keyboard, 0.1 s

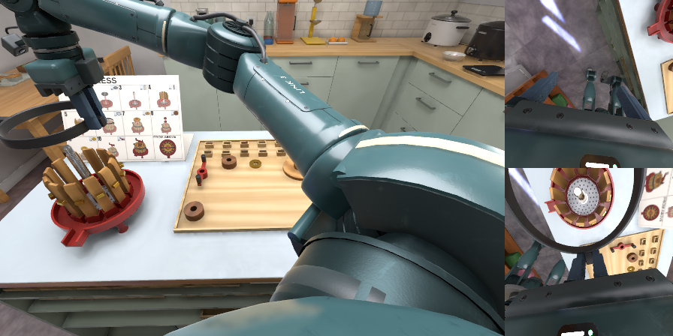R -316 213 390, 0 100 0, -3 0 100, 14. L -438 169 -9, 0 100 0, 65 0 76, 110. Base. Head -50 41. Camera 510, 0 66 75, 100 0 0

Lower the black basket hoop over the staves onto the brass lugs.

R> a1 f5 x14
